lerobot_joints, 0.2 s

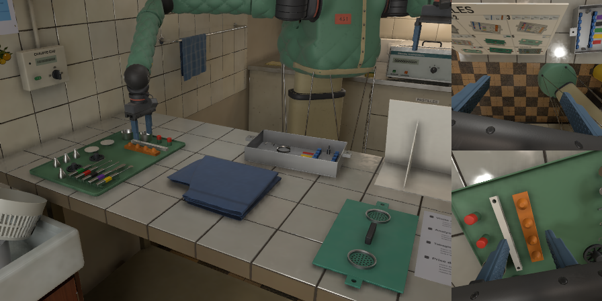R joints 83 113 -110 102 -92 63 -58, 326 -881 76, 0 1 -100, 73 -68 0, 57. L joints 93 32 -82 114 -84 98 -151, 657 3 398, 0 0 -100, -81 -59 0, 110. Torso joints 853. Base. Camera 1707 -850 589, -90 18 -40, 20 98 0
{"right_j1.pos": 82.7, "right_j2.pos": 113.2, "right_j3.pos": -109.7, "right_j4.pos": 101.8, "right_j5.pos": -92.5, "right_j6.pos": 63.3, "right_j7.pos": -58.4, "right_grip.pos": 52, "left_j1.pos": 93.3, "left_j2.pos": 31.6, "left_j3.pos": -81.7, "left_j4.pos": 113.6, "left_j5.pos": -83.6, "left_j6.pos": 97.8, "left_j7.pos": -151.1, "left_grip.pos": 100, "t1.pos": 852.9, "forward.pos": 0.0, "left.pos": 0.0, "turn_left.pos": 0.0}

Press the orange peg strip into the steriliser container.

{"right_j1.pos": 82.3, "right_j2.pos": 112.5, "right_j3.pos": -111.0, "right_j4.pos": 100.5, "right_j5.pos": -92.6, "right_j6.pos": 61.3, "right_j7.pos": -60.2, "right_grip.pos": 52, "left_j1.pos": 93.3, "left_j2.pos": 31.6, "left_j3.pos": -81.7, "left_j4.pos": 113.6, "left_j5.pos": -83.6, "left_j6.pos": 97.8, "left_j7.pos": -151.1, "left_grip.pos": 100, "t1.pos": 853.0, "forward.pos": 0.0, "left.pos": 0.0, "turn_left.pos": 0.0}
